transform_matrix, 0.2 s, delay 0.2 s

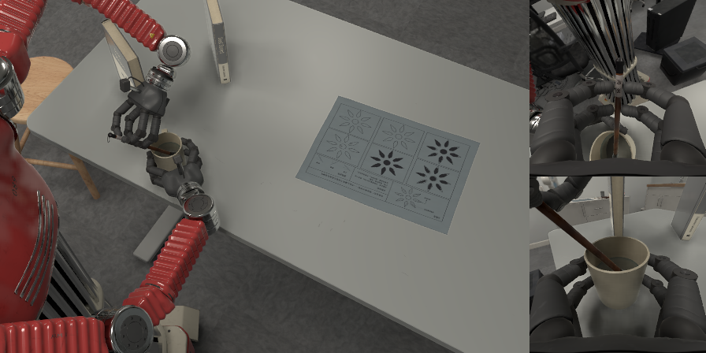R 286 361 51, -42 87 -26, 90 43 0, 67, tips 18 -42 146, 18 42 147, -18 42 147, -18 -42 146. L 207 328 147, -51 -66 -56, -64 72 -26, 10, tips 18 14 131, 18 -12 131, -18 -12 131, -18 13 130. Camera 565 -512 1319, -3 54 -84, 100 0 -3
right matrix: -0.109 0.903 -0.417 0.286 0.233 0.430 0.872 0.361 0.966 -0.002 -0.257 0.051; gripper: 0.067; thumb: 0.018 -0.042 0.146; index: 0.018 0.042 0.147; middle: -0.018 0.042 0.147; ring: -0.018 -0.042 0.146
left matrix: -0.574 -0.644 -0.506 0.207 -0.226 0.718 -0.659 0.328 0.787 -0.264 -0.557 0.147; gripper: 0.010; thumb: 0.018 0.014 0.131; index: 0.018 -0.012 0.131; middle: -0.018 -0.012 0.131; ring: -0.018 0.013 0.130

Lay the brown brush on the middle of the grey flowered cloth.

right matrix: -0.108 0.903 -0.417 0.286 0.233 0.430 0.872 0.361 0.967 -0.003 -0.256 0.051; gripper: 0.053; thumb: 0.018 -0.029 0.145; index: 0.018 0.022 0.144; middle: -0.018 0.023 0.144; ring: -0.018 -0.022 0.144
left gripper: 0.000; thumb: 0.018 0.008 0.131; index: 0.018 -0.004 0.131; middle: -0.018 -0.011 0.131; ring: -0.018 0.011 0.131
